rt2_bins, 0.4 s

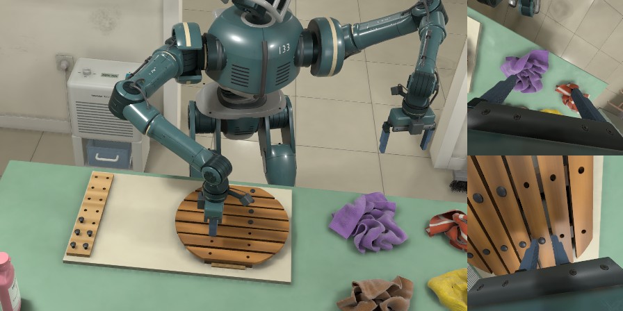R 511 -194 842, 0 0 -100, 97 -25 0, 27. L 437 338 1018, 0 0 -100, 0 100 0, 110. Base. Camera 1766 -457 2218, -73 18 -66, 18 98 6

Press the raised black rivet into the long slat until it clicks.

0 134 126 119 128 128 128 193 128 128 128 128 128 128 0 128 128 128
